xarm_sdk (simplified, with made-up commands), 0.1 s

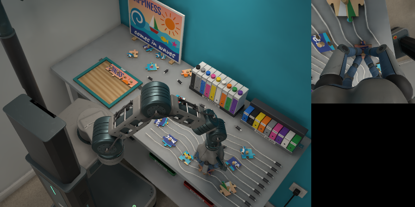R 247 -466 30, 0 0 -100, -25 97 0, 17, tips 0 -18 157, 17 0 156, 0 18 156, -17 0 156. Base. Camera -429 -682 1270, 51 37 -77, 60 -80 1
arm.set_servo_cartesian([247.1, -465.7, 29.9, 180.0, -0.2, -165.7])
arm.set_gripper_position(88)
arm.move_thumb(0.0, -18.1, 156.6)
arm.move_index(17.5, 0.0, 156.4)
arm.move_middle(0.0, 17.5, 156.4)
arm.move_ring(-17.5, 0.0, 156.2)
base.move(0.0, 0.0, 0.0)

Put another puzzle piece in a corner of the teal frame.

arm.set_servo_cartesian([247.9, -465.3, 26.7, 180.1, -0.2, -165.7])
arm.set_gripper_position(61)
arm.move_thumb(0.0, -15.1, 157.6)
arm.move_index(14.5, 0.0, 157.4)
arm.move_middle(0.0, 14.5, 157.5)
arm.move_ring(-15.6, 0.0, 157.1)
base.move(0.1, 0.0, 0.0)
